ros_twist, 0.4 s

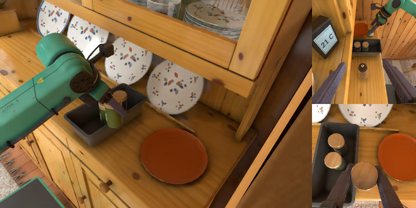R 354 -411 137, 52 -4 -86, -4 -100 2, 45. L 394 -54 366, 0 -75 -66, -100 -6 7, 80. Camera 63 -759 542, 61 45 -65, 65 -76 8

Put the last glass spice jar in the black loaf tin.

right_twist: {linear: {x: -0.050, y: 0.172, z: 0.000}, angular: {x: 0.00, y: 0.00, z: 0.41}}
right_gripper: {position: 0.035}
left_twist: {linear: {x: -0.001, y: 0.001, z: 0.000}, angular: {x: 0.00, y: 0.00, z: 0.00}}
left_gripper: {position: 0.080}
